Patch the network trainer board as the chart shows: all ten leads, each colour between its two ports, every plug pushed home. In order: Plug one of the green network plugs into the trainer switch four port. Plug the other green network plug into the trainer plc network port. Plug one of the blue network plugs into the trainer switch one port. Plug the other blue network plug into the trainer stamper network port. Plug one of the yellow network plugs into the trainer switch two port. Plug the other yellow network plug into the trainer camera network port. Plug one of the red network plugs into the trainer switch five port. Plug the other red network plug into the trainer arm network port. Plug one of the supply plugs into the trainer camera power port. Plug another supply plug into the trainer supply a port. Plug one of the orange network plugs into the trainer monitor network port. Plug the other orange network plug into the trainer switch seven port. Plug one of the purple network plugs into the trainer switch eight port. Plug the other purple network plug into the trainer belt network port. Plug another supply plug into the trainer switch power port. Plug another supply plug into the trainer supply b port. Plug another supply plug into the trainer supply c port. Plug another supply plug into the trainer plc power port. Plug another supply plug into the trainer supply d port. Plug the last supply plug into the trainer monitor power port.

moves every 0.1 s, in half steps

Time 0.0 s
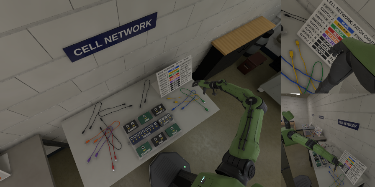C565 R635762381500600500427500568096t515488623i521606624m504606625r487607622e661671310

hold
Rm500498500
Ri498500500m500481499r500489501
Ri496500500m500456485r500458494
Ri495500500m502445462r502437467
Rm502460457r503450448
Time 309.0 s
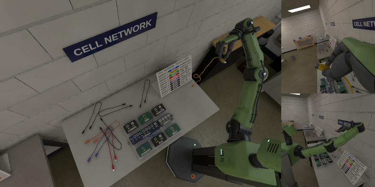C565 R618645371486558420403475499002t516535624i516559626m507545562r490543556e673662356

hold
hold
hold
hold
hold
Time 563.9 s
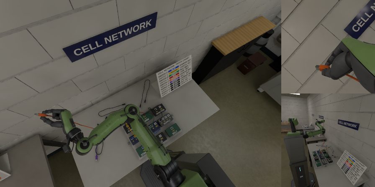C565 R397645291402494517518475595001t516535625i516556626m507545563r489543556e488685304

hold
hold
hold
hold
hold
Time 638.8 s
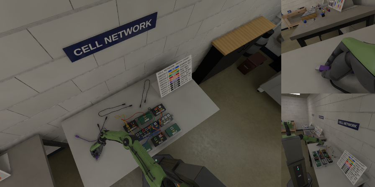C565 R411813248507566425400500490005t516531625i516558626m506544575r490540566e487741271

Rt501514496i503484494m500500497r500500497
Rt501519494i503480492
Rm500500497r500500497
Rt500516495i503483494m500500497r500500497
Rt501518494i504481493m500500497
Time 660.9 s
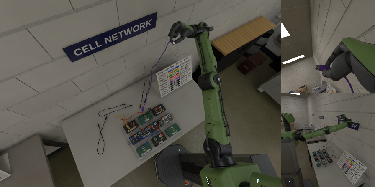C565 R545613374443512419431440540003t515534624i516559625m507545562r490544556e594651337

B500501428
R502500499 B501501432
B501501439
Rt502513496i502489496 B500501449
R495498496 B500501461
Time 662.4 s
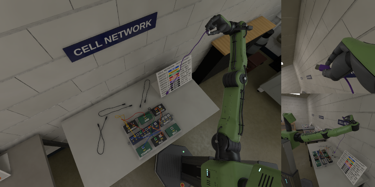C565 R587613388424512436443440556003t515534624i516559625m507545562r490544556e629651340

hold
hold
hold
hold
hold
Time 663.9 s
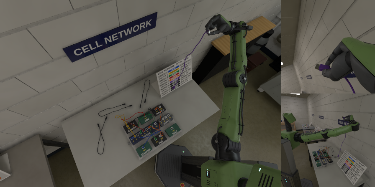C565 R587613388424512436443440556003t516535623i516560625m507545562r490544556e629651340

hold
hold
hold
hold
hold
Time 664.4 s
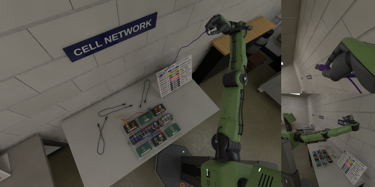C565 R587613388424512436443440556003t516535623i516560625m507545562r490544556e629651340

hold
hold
hold
hold
hold
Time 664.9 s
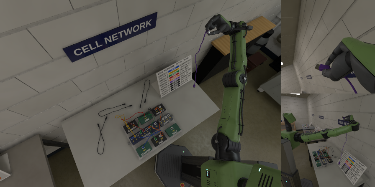C565 R587613388424512436443440556003t516535623i516560625m507545562r490544556e629651340

hold
hold
hold
hold
hold
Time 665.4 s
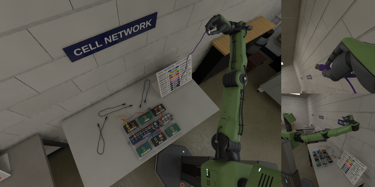C565 R587613388424512436443440556003t516535623i516560625m507545562r490544556e629651340

hold
hold
hold
hold
hold
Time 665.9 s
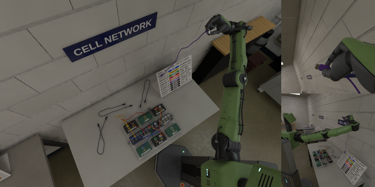C565 R587613388424512436443440556003t516535623i516560625m507545562r490544556e629651340

hold
hold
hold
hold
hold
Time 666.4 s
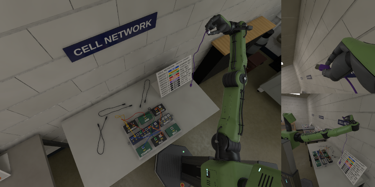C565 R587613388424512436443440556003t516535623i516560625m507545562r490544556e629651340

hold
hold
Rt500512497
hold
R487502503501502502500
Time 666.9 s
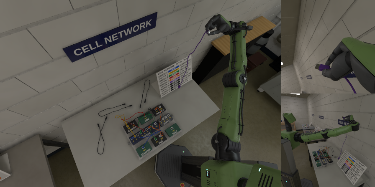C565 R587613388424512436443440556003t516535624i516560625m507545562r490544556e629651340

R451512516506506508500
R417522529510510512500
R403526530511512514500t501513496i502488496
R402526526511514514500t501516494i502485494
R406526517513516513500t502519493i503482493
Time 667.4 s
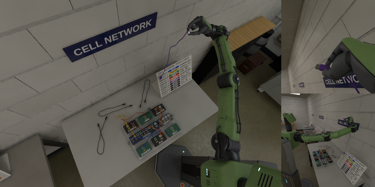C565 R564620395417509445456429555002t516535624i516560625m507545562r490544556e626659343

R408526510513516513500t502522491i504479491
R407530509511518514500t503525489i505476489
R405536507511518514500t503527487i504473487
R406540505510518512500
R410544501510520512500t503527488
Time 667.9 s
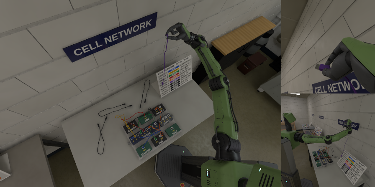C565 R538629397409504460474419552001t516536623i516560625m507545562r490544556e621672345

R413550498510522512500
R415554494507520512500
R417554493506520511500t502522491i503477490
R416556491508520509500t501514495i502485494r500500499
R416556486506520508500t501511497i499488496
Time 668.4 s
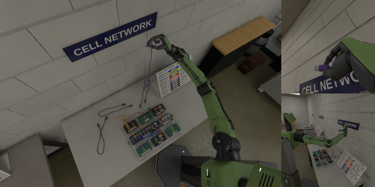C565 R515644396403496478492413549002t514536623i519559625m507545562r490544555e610690345

R417554480505520506500t503511497
R417554474504520505500i500489496
R418548469504518502500r500500501
R418544463503516500500
R419538458504516499500
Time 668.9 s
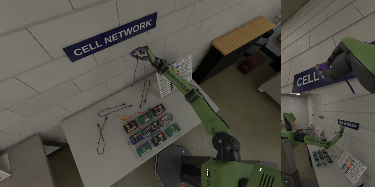C565 R492658389400494494502412547003t516534624i516559625m507545562r490544556e593705340

R420536449503516497500
R427532451503514495500
R453538471511516488500t501514495i502488496
R478542492518518480500
R490552498519520476500
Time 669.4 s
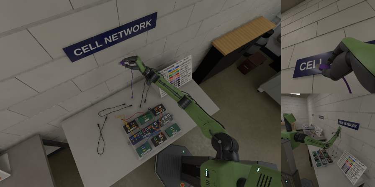C565 R478669381401505511500407537003t516535624i516560625m507545562r490544556e583715333

R493554495521518475500t500513496i502489496
R494558489523516474500
R497558484523514474500
R505558475523510471500
R515560467523506471500t500515495i502486495
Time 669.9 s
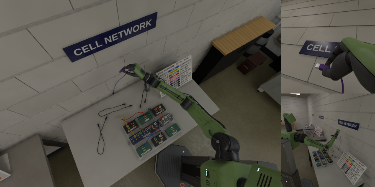C565 R478686378407525527480404518003t516535624i516560625m507545562r490544556e589720332

R520560461523504471500t501518493i503483493
R521562452523502468500t502521492i504480492
R523566443523500468500t502524490i504478490
R524570437522496470500t502526488i503475488
R525574436522496470500t503528487i501473487
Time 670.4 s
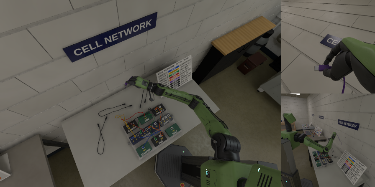C565 R484704364417542535454411498000t513537623i520559625m507545562r490544556e604722334

R527578432522496470500t506527488
R528580433520496471500
R531580434519496472500t509527488
R532580435517496473500
R536578437517496473500
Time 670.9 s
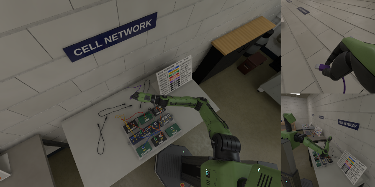C565 R492727346429555543433428481002t516536624i517559625m507545562r490544556e615725332

R542578437517494473500
R545578438517494473500
R549576440517496473500
R552572440518496475500
R554570440518494475500
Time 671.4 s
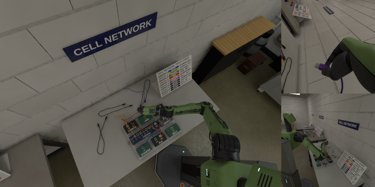C565 R505748330441563550420450468002t517536624i516559625m507545562r490544556e624732326

R559570442520494474500
R564568443518494472500
R567566443518494472500
R570562443520492471500
R571556442522492470500
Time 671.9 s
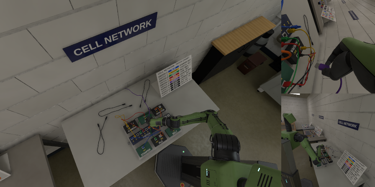C565 R522766315454566560413480456002t517536624i516559625m507545562r490544556e636741313

R573550443520490471500
R563540454515490475500t502528487
R538522474509494485500t502527487i504475488
Rt502524489i504477490
Rt501516494i502484494r500500499
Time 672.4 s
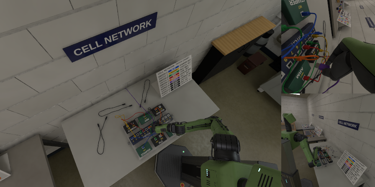C565 R533772307461566564414497450002t517536624i516559625m507545562r490544556e644746302

Rt501512496i502489496
hold
hold
R500498500r500500501
hold
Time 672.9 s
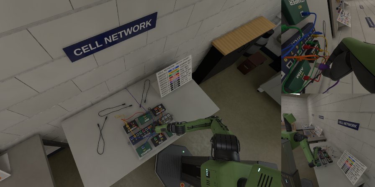C565 R533772307461566564414497450003t516535624i516560625m507545562r490544555e644745302

hold
hold
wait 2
R497490505
R490480510503502500500
R484472515506502501500
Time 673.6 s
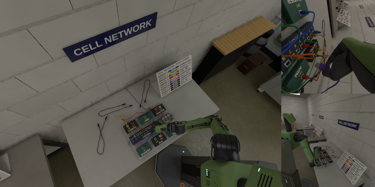C565 R532770308461565565413497450003t516535624i516560625m507545562r490544556e643745304

R482466520507502502500
R481460524507504502500t500512496
R479454525507504505500
R479452525507504505500
R479450525508504504500
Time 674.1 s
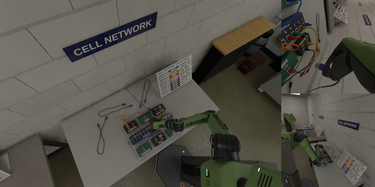C565 R527759315461560570412497453003t516535624i516560625m507545562r490544556e636741313

R480450526508506504500
R482448525509506505500
R481448524509504505500
R481448524508504506500
R482448525508506506500
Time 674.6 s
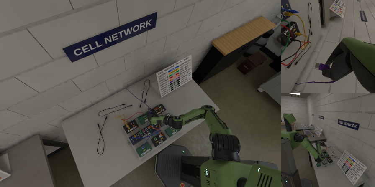C565 R523745322461552576410496457003t516535624i516560625m507545562r490544556e629736322

R482448525508506506500
R481448524508504506500
R481448524509504508500
R482448525509504508500
R483448524508506506500
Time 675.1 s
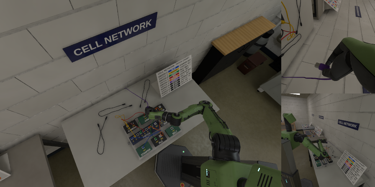C565 R518731329462544581408493461003t516535624i516560625m507545562r490544556e622730328

R483448524509506508500
R483446524508504509500
R483446524508504509500
R486446524508504509500t500515495i503485495
R488446523509504508500t500518493i503482493
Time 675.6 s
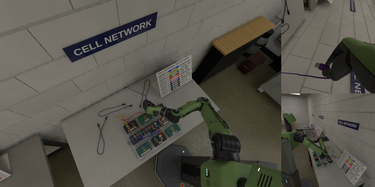C565 R514717336462535586407488464003t516535624i516560625m507545562r490544556e617724333

R489448522508506506500t501521492i503480492
R491452518506506508500t503524490i504477490
R493456516505504506500t503522491i504479491
R494462515505502506500t502514495i503487495r500500499
R497468513504502505500t501511496i502488496
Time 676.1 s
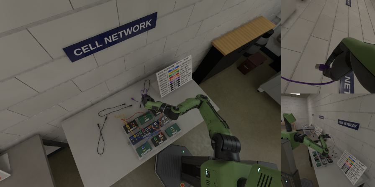C565 R512705341464527589407484467002t515536624i517560625m507545562r490544556e613720335

R498474510504502505500i501488496
R498480507503502503500
R497488503
hold
R500498500
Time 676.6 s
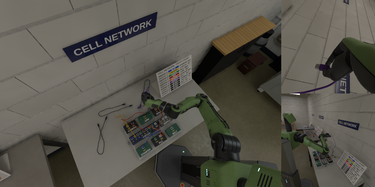C565 R511701342465524590407482468003t515535623i516560625m507545562r490544555e612719336

hold
hold
hold
hold
hold
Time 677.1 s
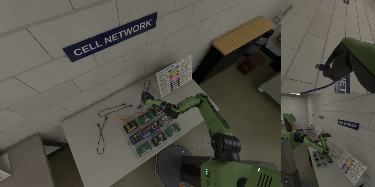C565 R511701343465524590407482468003t515535623i516560625m507545562r490544555e612718336

hold
hold
Rt502512496r500500501
hold
hold
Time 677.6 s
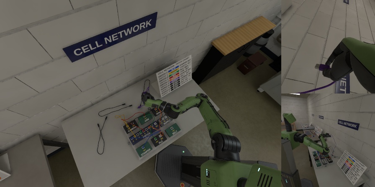C565 R511701343465524590407482468003t515535623i516560625m507545562r490544556e612718336

R496492501500500500500
R491482505503500503500
R486472509504500505500
R485464510504498507500
R482458510505498509500
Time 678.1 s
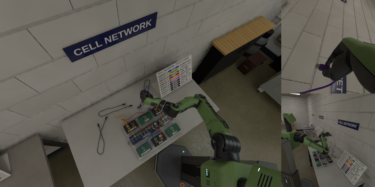C565 R509695344464521591408479468003t515535623i516560625m507545562r490544556e609719336

R482454512505500509500
R480452511506500511500
R480450511508498509500
R482450512508498509500
R483450514506500511500
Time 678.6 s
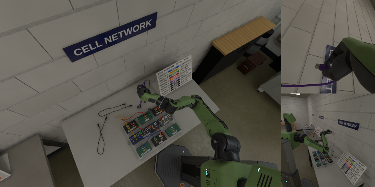C565 R504683348462512592410472466003t515535623i516560625m507545562r490544556e601721335

R481452515505500509500
R479454515506498511500
R479454515508498509500
R477454516506500508500
R477458516505500509500
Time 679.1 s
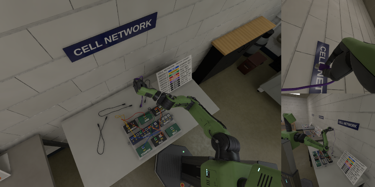C565 R498670352461503592413466464003t516535623i516560625m507545562r490544556e591722332

R479462515505498509500
R482466512506498508500
R483468511505498506500
R485474510502498506500
R487478506502498506500
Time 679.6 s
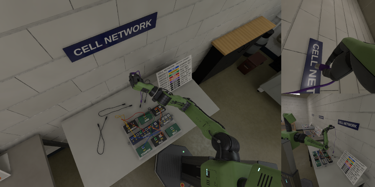C565 R493661355460497592416461462003t516535623i516560625m507545562r490544556e584721330

R490482503
R493486504501500502500
R497490503
hold
hold
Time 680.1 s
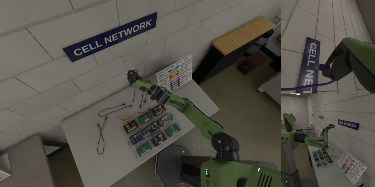C565 R491658356460495592417460461003t516535623i516560625m507545562r490544556e580721329

hold
hold
hold
hold
R498504504
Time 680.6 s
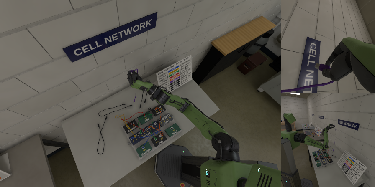C565 R491658356460495591417460461003t516535623i516560625m507545562r490544556e580721329

R496510508
R495514509497500497500
R494516512497502497500
R494518515498502494500
R494522518498502494500
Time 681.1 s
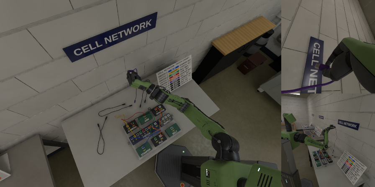C565 R490662360461497592415462463003t516535623i516560625m507545562r490544556e581721329

R494524518496502495500
R494526518496502495500
R494528515496502495500
R497528513496502495500
R501530507495502494500
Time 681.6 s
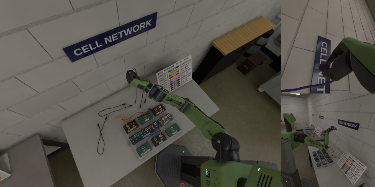C565 R488670364463502593413464466003t516535623i516560625m507545562r490544556e583722329

R504530502495500494500
R508530494496500493500
R510526487496500493500
R512524483496500493500
R514522479498500494500
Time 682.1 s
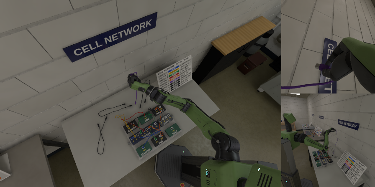C565 R490678363464508593411468468003t516535623i516560625m507545562r490544556e587724329

R515520477496498495500
R515518477496498495500
R517518476498500494500
R515516475498500494500
R515516475496500495500
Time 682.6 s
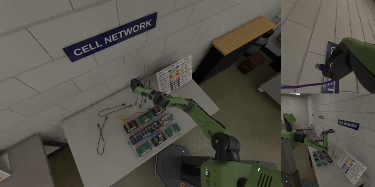C565 R495683356464512592410472468003t516535623i516560625m507545562r490544556e592726330

R515516475496498495500
R515516477498498494500
R515516480498500494500
R512522480496498495500
R511530478495498494500
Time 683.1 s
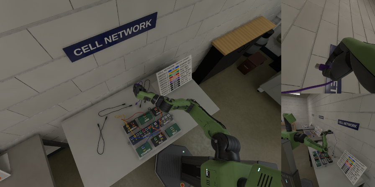C565 R499688350463516592409474468003t516535623i516560625m507545562r490544556e595727330

R514540476495498491500
R516550469494496489500
R522558464493494488500
R525566461491494486500
R527568460491494486500t500513496i502486495
